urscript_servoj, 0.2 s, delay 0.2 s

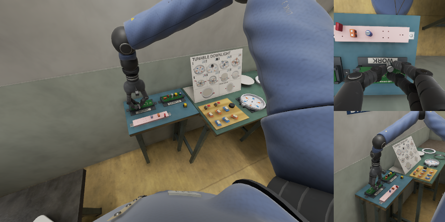R joints 117 12 -113 111 -62 18 88, 650 93 69, 0 4 -100, -18 98 4, 3, tips 0 -16 176, 15 16 179, -15 4 176. Torso joints 540. Camera 135 -14 554, 66 -9 -74, -14 -99 0
servoj([2.0432, 0.2061, -1.9783, 1.9325, -1.0901, 0.3170, 1.5388])
rq_move(249)
set_thumb([0.000, -0.016, 0.176])
set_index([0.015, 0.016, 0.179])
set_middle([-0.015, 0.004, 0.176])
set_torso([0.540])

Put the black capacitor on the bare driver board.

servoj([1.9945, 0.2344, -1.9623, 1.8522, -1.1280, 0.3085, 1.9457])
rq_move(255)
set_thumb([0.000, -0.010, 0.174])
set_index([0.015, 0.008, 0.176])
set_middle([-0.015, 0.003, 0.176])
set_torso([0.541])
